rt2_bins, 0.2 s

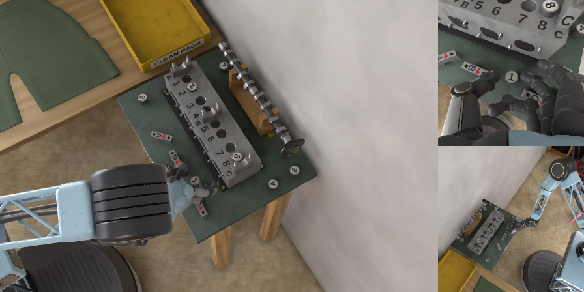R 633 -38 866, 62 24 -74, 31 -95 -5, 39, tips 0 -33 176, 30 60 178, 0 30 178, -30 -25 119. Base. Camera 457 -496 2252, 20 34 -92, 85 -53 -1

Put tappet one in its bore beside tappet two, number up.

0 128 129 119 128 128 128 189 128 128 128 128 128 128 128 128 128 128 128 128 128 128 128
